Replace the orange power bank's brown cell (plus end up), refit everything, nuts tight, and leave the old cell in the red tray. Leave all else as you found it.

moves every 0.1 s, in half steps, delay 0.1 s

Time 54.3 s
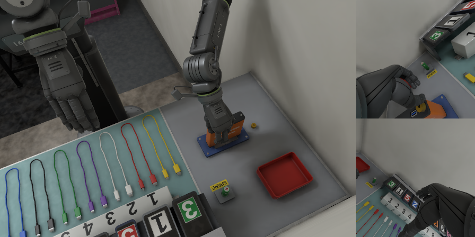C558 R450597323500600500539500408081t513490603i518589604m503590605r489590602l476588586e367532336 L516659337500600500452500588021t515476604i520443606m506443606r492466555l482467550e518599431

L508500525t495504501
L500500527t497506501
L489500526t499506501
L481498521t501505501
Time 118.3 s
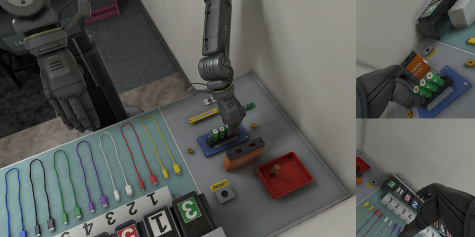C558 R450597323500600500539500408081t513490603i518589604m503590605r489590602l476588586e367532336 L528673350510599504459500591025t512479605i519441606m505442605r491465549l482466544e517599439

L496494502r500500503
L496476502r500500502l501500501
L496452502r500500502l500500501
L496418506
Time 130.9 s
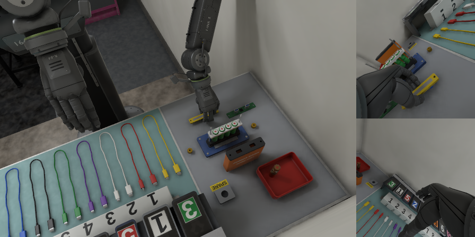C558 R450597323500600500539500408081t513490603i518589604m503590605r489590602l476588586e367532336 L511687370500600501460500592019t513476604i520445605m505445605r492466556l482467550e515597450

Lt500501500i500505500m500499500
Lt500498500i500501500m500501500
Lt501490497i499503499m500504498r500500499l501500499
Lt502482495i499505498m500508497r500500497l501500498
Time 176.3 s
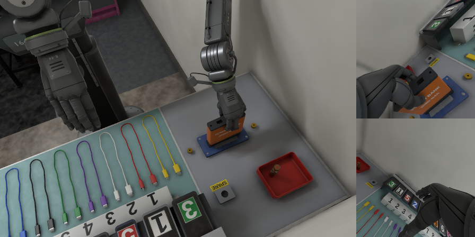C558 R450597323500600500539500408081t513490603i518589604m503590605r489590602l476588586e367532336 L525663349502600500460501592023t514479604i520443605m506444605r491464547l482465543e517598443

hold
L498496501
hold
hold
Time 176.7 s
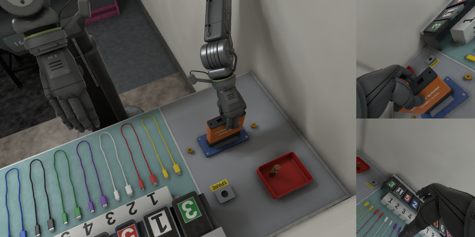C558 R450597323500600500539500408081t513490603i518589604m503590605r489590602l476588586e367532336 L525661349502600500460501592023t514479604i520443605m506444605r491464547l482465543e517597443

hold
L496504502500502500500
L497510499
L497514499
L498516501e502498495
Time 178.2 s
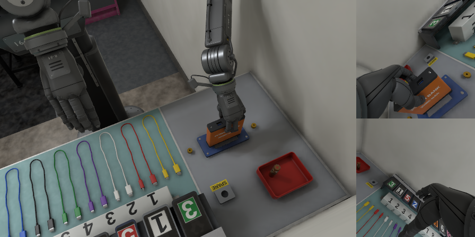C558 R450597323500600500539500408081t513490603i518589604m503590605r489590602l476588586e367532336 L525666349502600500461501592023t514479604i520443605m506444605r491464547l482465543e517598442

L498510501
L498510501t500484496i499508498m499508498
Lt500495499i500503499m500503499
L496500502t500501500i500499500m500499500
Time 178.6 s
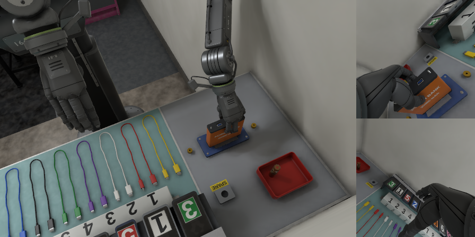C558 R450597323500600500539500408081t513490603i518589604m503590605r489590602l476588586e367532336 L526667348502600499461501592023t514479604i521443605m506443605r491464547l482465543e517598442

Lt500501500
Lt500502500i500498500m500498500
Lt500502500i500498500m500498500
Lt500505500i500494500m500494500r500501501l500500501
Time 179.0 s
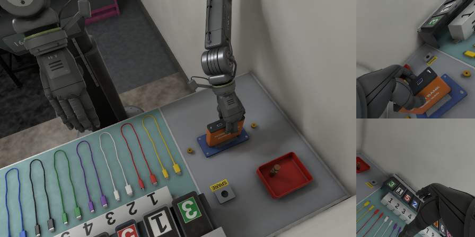C558 R450597323500600500539500408081t513490603i518589604m503590605r489590602l476588586e367532336 L526668349502600500461501592027t513481605i521442605m506442606r491464547l482465543e517598441

Lt500507500i499492500m500492500r500500503
Lr500501504l500502504
Lt499503500r500503504l500501503
Li500499500r500502505l501502505
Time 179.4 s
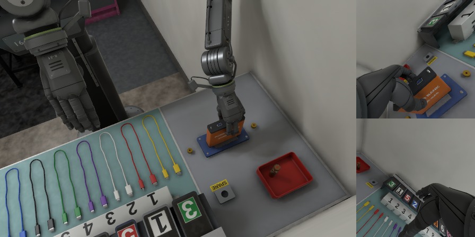C558 R450597323500600500539500408081t513490603i518589604m503590605r489590602l476588586e367532336 L525668349502600500461501592040t513487605i520434605m506434606r491464549l481465544e517598441

L498486501
L498466501r500499503l501501503
L498434501r500500502
L496402502l500500501
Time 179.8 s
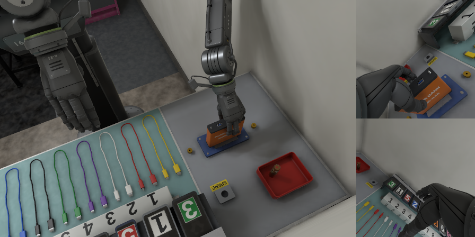C558 R450597323500600500539500408081t513490603i518589604m503590605r489590602l476588586e367532336 L526666349502600500461501592042t513488605i520433605m506433606r491466554l482467549e517598442

L485396497500496500500
L465414489500490500500
L442456478501482502500t500495500i500505500m500506500
L421502468501472502500
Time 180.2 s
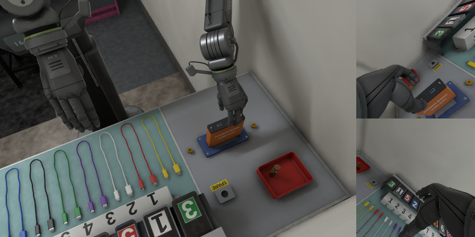C558 R450597323500600500539500408081t513490603i518589604m503590605r489590602l476588586e367532336 L524651348502600499459501591042t512488605i520433605m506433606r491466556l482467550e517594444

L412536464501468502500t500495500i500505500m500506500
L412552464500466500500t500499500i500501500m500501500
L419564469500470500500t500493499i500504500m500504499r500500499
L428580474500474500500t500498500i500502500m500501500r500499500
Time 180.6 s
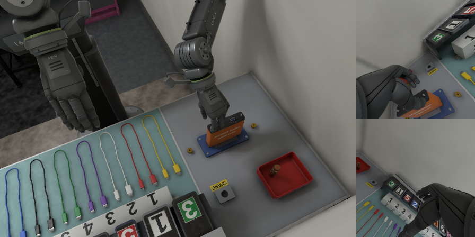C558 R450597323500600500539500408081t513490603i518589604m503590605r489590602l476588586e367532336 L511654342501600500445500583032t513483605i520438605m506439606r491466556l482467550e517600435

L440598479500480500500t500495499i500503499m500504499
L451614482500484500500t500501500i500500499m500499500
L462608488500488500500i500499500e477560460
L474592493500492500500r500501500e481544472
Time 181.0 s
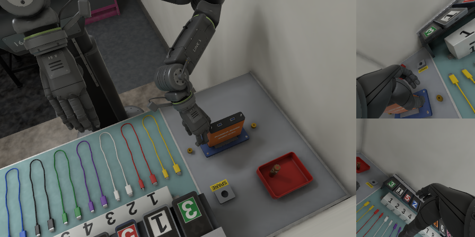C558 R450597323500600500539500408081t513490603i518589604m503590605r489590602l476588586e367532336 L501669338500600501434500575025t513479604i520441605m506442605r491466555l482467550e515612425

L486562498
L494534501i500501500
Li500501500
hold
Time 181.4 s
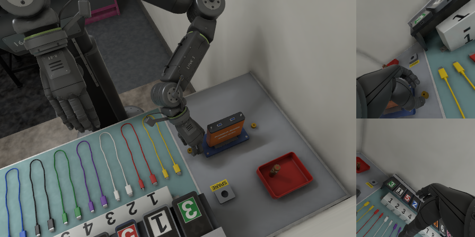C558 R450597323500600500539500408081t513490603i518589604m503590605r489590602l476588586e367532336 L498682337500600501431499573028t512481604i520440605m506440605r491467556l482467550e512618421

hold
hold
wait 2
L497514504
L496528505t500498500i500502500m500503500
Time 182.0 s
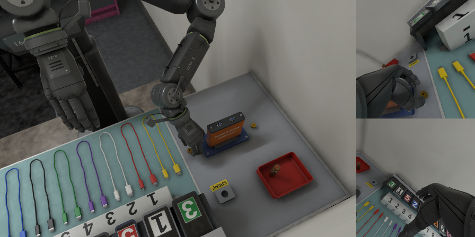C558 R450597323500600500539500408081t513490603i518589604m503590605r489590602l476588586e367532336 L498682337500600501431500573028t512481604i520441605m506440605r492467556l482467550e512618421

L496536505t500496500i500505500m500505500
L497530504
L496520502t500496500i500505500m500505500
Lt500496500i500505500m500505500
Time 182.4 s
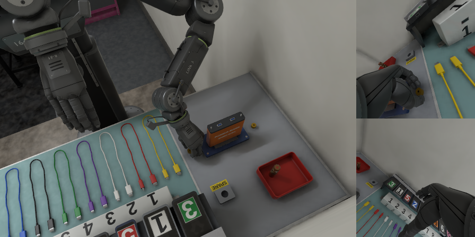C558 R450597323500600500539500408081t513490603i518589604m503590605r489590602l476588586e367532336 L498688338500600501431500573020t513478604i520445605m506445605r491467556l482467550e511620421

Li500505500m500505500
Lt500497500i500505500m500505500
Lt500496500i500506500m500505500
Lt500501500i500506500m499500500
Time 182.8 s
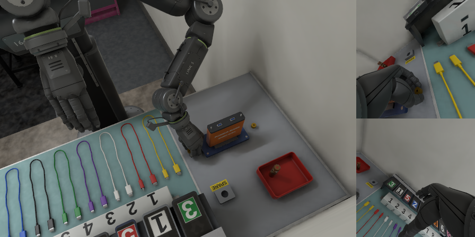C558 R450597323500600500539500408081t513490603i518589604m503590605r489590602l476588586e367532336 L498688338500600501431500573013t513475604i520449606m506449606r492467556l482467550e511621421

Li500507500
Lt500496499i499503499m500503499
Lt501489497i499504498m500506498r500499499l500500499
L496500502500500500500t502483495i498506496m500508497r500500497l501500498
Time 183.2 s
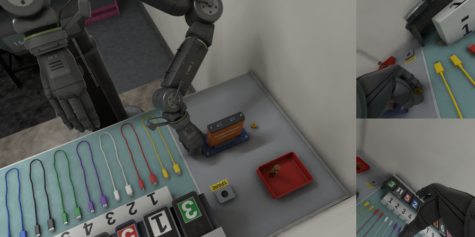C558 R450597323500600500539500408081t513490603i518589604m503590605r489590602l476588586e367532336 L498688338500600500431500573011t513475604i521453606m505450605r492467555l482467550e511621421

L496490502t502483495i498508497m499508497
L498472501t501485495m499508496r500500498l501499498
L500452500i498507497r500500498l501500498
L501436502i498508497r500500498
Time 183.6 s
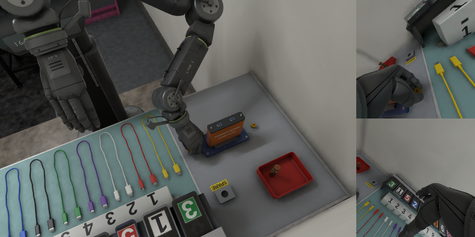C558 R450597323500600500539500408081t513490603i518589604m503590605r489590602l476588586e367532336 L498686338500600501431500573008t513473604i520453606m505451605r492466553l483467547e511620421

L505420504r500500498l500500498
L514404506500498500500
L523392511r500500498l500500498
L531384513500498500500
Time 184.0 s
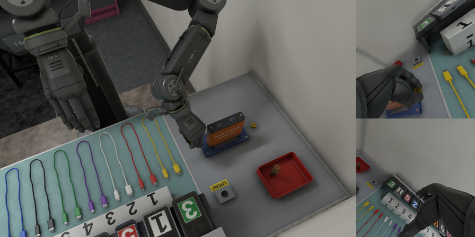C558 R450597323500600500539500408081t513490603i518589604m503590605r489590602l476588586e367532336 L499673338500600500431500572008t513472604i520453606m504451605r492466551l482467545e513615423

L543392518500496500500
L559410524r500499498l500499499e516440537
L562444525500496500500
L556480521
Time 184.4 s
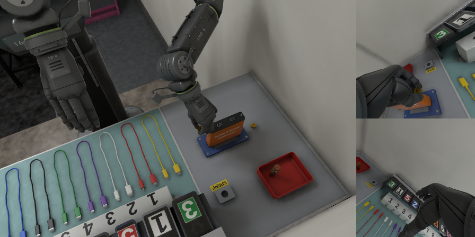C558 R450597323500600500539500408081t513490603i518589604m503590605r489590602l476588586e367532336 L507656341500600500430500571008t513472604i520453606m504451605r492466549l482467544e516606429

L538504517
L521510510
hold
hold
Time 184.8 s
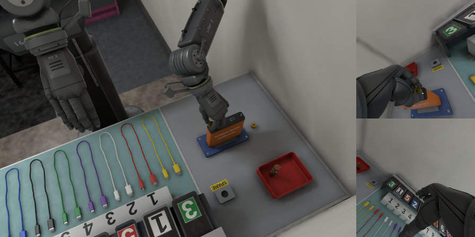C558 R450597323500600500539500408081t513490603i518589604m503590605r489590602l476588586e367532336 L514656344500600500429500571008t513472604i520453606m504451605r492466548l482466544e517602433

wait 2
L496504502
L496508500
L496512500
L496512500
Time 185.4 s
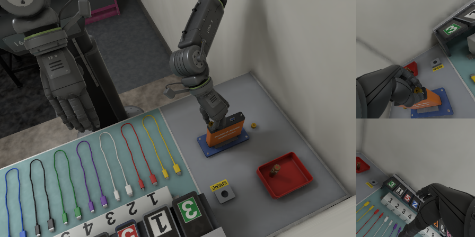C558 R450597323500600500539500408081t513490603i518589604m503590605r489590602l476588586e367532336 L514657344500600500429500570008t513472604i520453606m504451605r492466548l482466544e517602433

hold
hold
L496500502
hold
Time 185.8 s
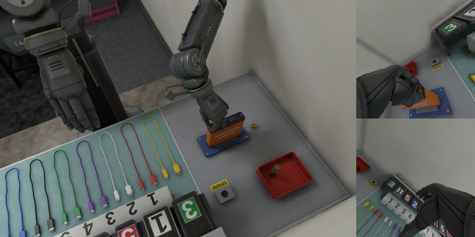C558 R450597323500600500539500408081t513490603i518589604m503590605r489590602l476588586e367532336 L514659343500600500429500570008t512472604i520452606m504451605r492466548l482466544e517603433

hold
hold
L496498502500544500500
L496498502502588499500
L495500503503620501500
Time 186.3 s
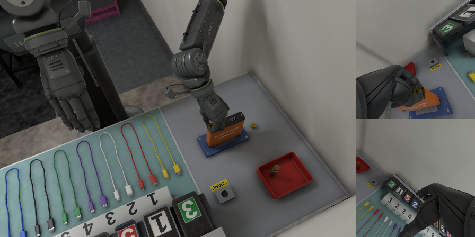C558 R450597323500600500539500408081t513490603i518589604m503590605r489590602l476588586e367532336 L514659343500600501438499578008t512472604i520452606m504451605r492466548l482466544e517603434

L497498504500630500500
L499498503498632501500t502488496i498509496m501509496r500499499l500499499
L500498500496634502500
L498496501496636502500
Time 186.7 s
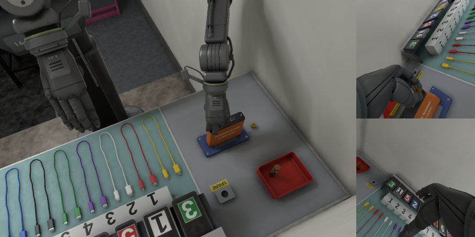C558 R450597323500600500539500408081t513490603i518589604m503590605r489590602l476588586e367532336 L514659344501600503506497600008t512472604i520452606m505450605r492465548l482466543e517598439

L497496499496636505500t502490497i498508497m499508497
L496494500496606505500t500495499i499503499m499503499
Lt499500500i500499500m500499500
Lt499500499m500498500
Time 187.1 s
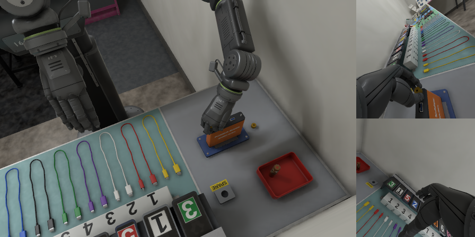C558 R450597323500600500539500408081t513490603i518589604m503590605r489590602l476588586e367532336 L514659344501600501568499574009t513473604i520452605m505451605r492465547l482465543e517602431

L496496500500508500500t499501499i500498500m500497500
L494498496t499501500i500498500m500497500
L491500491t500503500i500495500m500495500r500500501l500500501
L492502484500494500500t500506500i500492500m500495500r500502502l500501503
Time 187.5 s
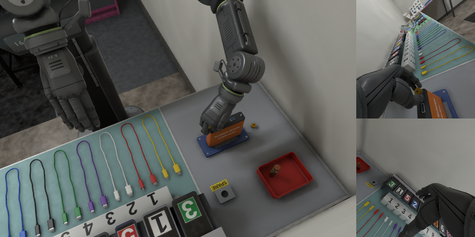C558 R450597323500600500539500408081t513490603i518589604m503590605r489590602l476588586e367532336 L513659343500600500572499569015t512476604i521450606m505447605r492465547l482465543e517603429

L498500479500488500500t500505500r500501505
L499500476500484500500t500503500r500501504l501502505
L496498475500480500500i499499500l500500503
L487498480499480498500r500500502l500500503
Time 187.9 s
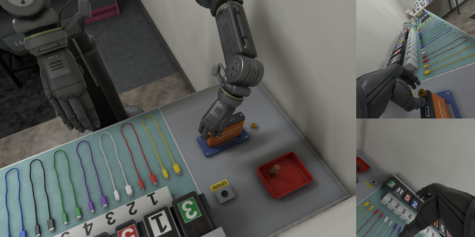C558 R450597323500600500539500408081t513490603i518589604m503590605r489590602l476588586e367532336 L513659340500600501568499573028t512484604i521442605m505443605r492466552l482467547e517604427

L481498485499480498500t500498500r500500502e502492499
L478498491499480498500t501495500l501501502
L475498499500478500500t502493500r500500502l500500501
L478498509498478501500t505491500l500500501
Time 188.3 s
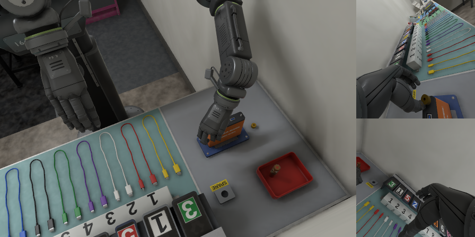C558 R450597323500600500539500408081t513490603i518589604m503590605r489590602l476588586e367532336 L512659337501600501559499581032t508487605i520443605m505443605r492466554l482467549e517603427

L480498519498478501500t508490500
L489498526500478500500t512492500r500500501
L495498530500478500500t515495500
L506498529500478500500t516502501
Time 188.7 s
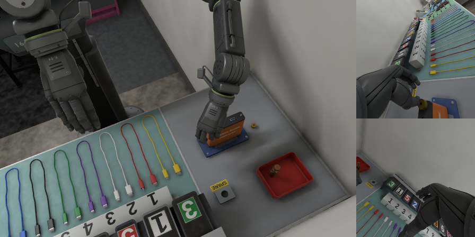C558 R450597322500600500539501408081t513490603i518589604m503590605r489590602l476588586e367532336 L510659339501600500549500587016t506472602i520443605m505443605r492466555l482467550e518602430

L518500522500478500500t511508502
L527502509500478500500t505510502
L527502495500480500500t497506501
L520500486500480500500t493504501
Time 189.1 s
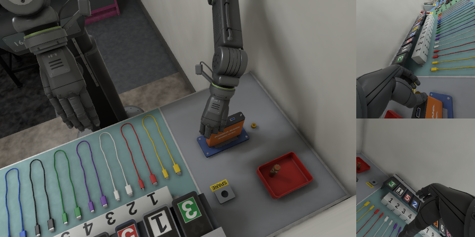C558 R450597323500600500539500408081t513490603i518589604m503590605r489590602l476588586e367532336 L513659342501600500538500593023t521478604i520443605m505443605r492466555l482467550e517600435

L512498480500480500500t492502500
L503496476500480500500t492499500
L494498476500478500500t494496499
L487498480499478498500t496494499
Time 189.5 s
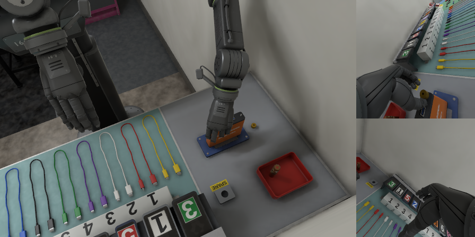C558 R450597323500600500539500408081t513490603i518589604m503590605r489590602l476588586e367533336 L515659339500600501527499596030t512485605i520443605m505443605r492466555l482467550e518600433

L480498488499478498500t499494499
L478498496499480498500t502494499
L475498504500480500500t505494499
L478498514500480500500t508496500
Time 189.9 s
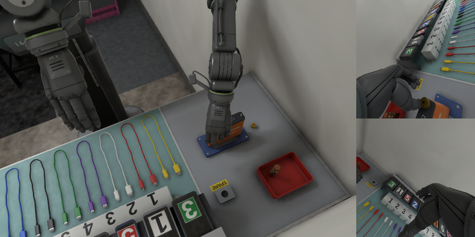C558 R450597323500600500539500408081t513490603i518589604m503590605r489590602l476588586e367532336 L513659336501600500515499599025t504480603i520443605m505443605r492466555l482467550e518601432

L482498522500480500500t511499501
L492498529500478500500t511504502
L502500530500478500500t509509503
L515502526500478500500t505511503
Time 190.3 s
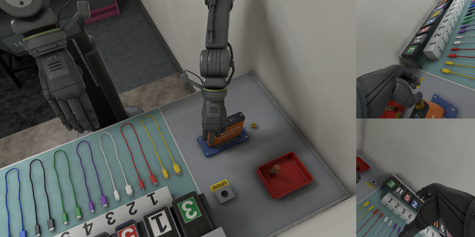C558 R449597322500600500539500408081t513490603i518589604m503590605r489590602l476588586e367532336 L511659339501600500503500600016t515471602i520443605m505443605r492466555l482467550e518600435

L522502518500480500500t501512502
L525500505500480500500t498509501
L522498495500480500500t497505500
L516498487500480500500t496500500
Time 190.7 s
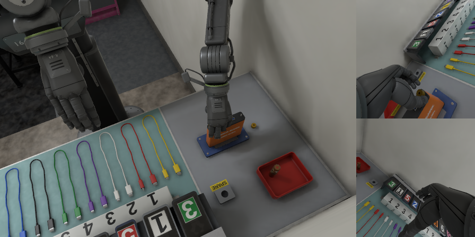C558 R450597323500600500539500408081t513490603i518589604m503590605r489590602l476588586e367533336 L515659341500600500491500600029t517484605i520443605m505443605r492466555l482467550e517599437

L511498481499478498500t496497500
L503498479499478498500t496494499
L495498478500480500500t497493499
L486498482500480500500t499491499
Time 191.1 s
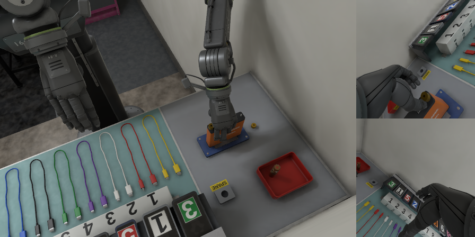C558 R450597323500600500539500408081t513490603i518589604m503590605r489590602l476588586e367533336 L517659339500600500479500598032t511488605i520443605m505443605r492466555l482467550e517600435

L479498486500480500500t503490499
L473498496499480498500t506489499
L471498506499480498500t510492500
L475498517500478500500t513496501
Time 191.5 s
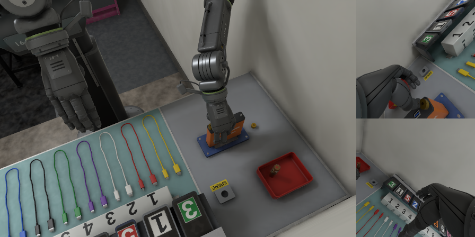C558 R450597323500600500539500408081t513490603i518589604m503590605r489590602l476588586e367533336 L516659337500600500469500595021t504476603i520443605m505443605r492466555l482467550e517602433

L481498525500478500500t512503502
L495500530500478500500t508508502
L507500528500480500500t504509502
L506500526500484500500t498507501
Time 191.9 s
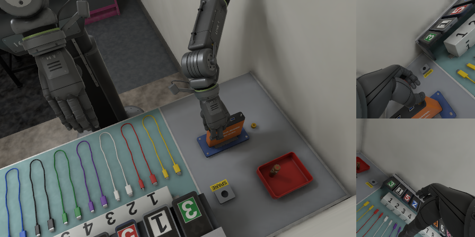C558 R449597323500600500539500408081t513490603i518589604m503590605r489590602l476588586e367532336 L513659340501600500457500590020t518475604i520443605m505443605r492466555l482467550e517601434

L500500522t495506501
L495498516t494504500
Lt496501500
Lt498498500
